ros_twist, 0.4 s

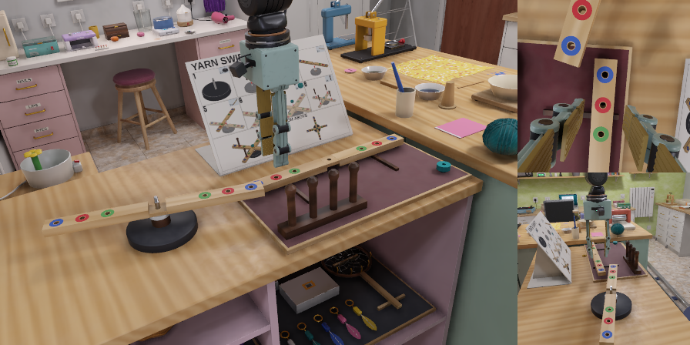R 866 68 108, 0 1 -100, 100 -7 0, 55. Camera 69 482 555, 79 -37 -49, -46 -88 -8

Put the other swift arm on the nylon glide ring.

twist: {linear: {x: -0.002, y: -0.214, z: -0.029}, angular: {x: -0.01, y: 0.00, z: 0.15}}
gripper: {position: 0.055}
